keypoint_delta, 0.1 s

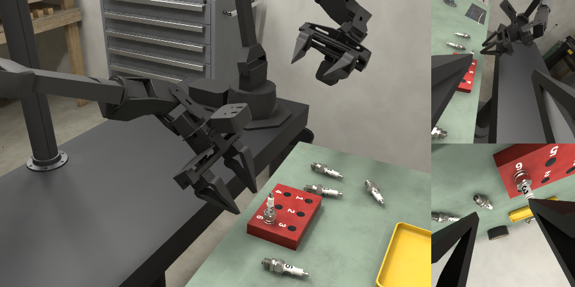R 48 430 580, 62 72 -30, 53 -11 84, 56. L 181 284 795, -63 25 -74, -78 -25 58, 66. Camera 514, 0 49 87, 100 0 0

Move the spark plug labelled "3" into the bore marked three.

R502516522509478479509490491 L500500500500500500500500500
